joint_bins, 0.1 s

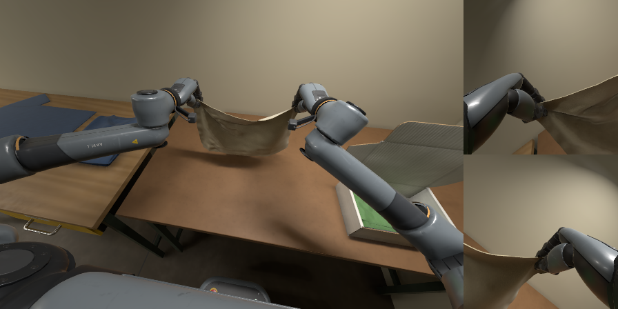R joints 31 48 -34 124 3 -62 58, 633 -127 316, 59 8 -80, 79 11 60, 0, tips 16 41 124, 24 52 125, 6 50 126, -13 48 121. L joints 41 84 -52 126 6 -43 87, 628 206 307, 58 -8 -81, -81 10 -58, 0, tips 16 -39 124, 24 -51 125, 6 -50 125, -13 -48 121. Torso joints 714. Base. Head 9 49. Camera 127 12 626, 65 10 -75, 15 -99 0

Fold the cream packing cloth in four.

128 128 128 128 128 128 128 0 128 128 128 128 128 128 128 128 128 128 128 128 128 128 128 128 128 128 128 0 128 128 128 128 128 128 128 128 128 128 128 128 128 128 128 128 128 128
